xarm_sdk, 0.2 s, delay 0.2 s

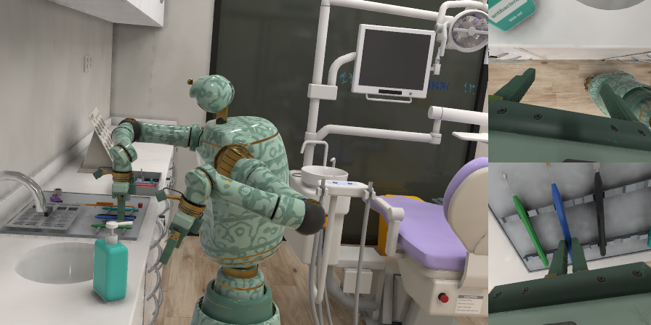R 433 30 44, -1 0 -100, -14 -99 0, 9. L 305 445 81, 32 -12 -94, -34 -94 0, 110. Base. Camera 450 1788 600, -23 -95 -19, -97 21 9
right.set_servo_cartesian([432.6, 30.3, 44.2, 179.9, 0.3, -8.1])
right.set_gripper_position(68)
left.set_servo_cartesian([304.6, 444.8, 81.2, -180.0, -19.8, -20.0])
left.set_gripper_position(850)
base.move(0.0, 0.0, 0.0)

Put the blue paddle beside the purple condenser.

right.set_servo_cartesian([420.4, -34.7, 88.2, 179.9, 0.3, -8.1])
right.set_gripper_position(0)
left.set_servo_cartesian([304.3, 444.5, 81.6, -180.0, -19.9, -20.0])
base.move(0.1, 0.2, 0.0)
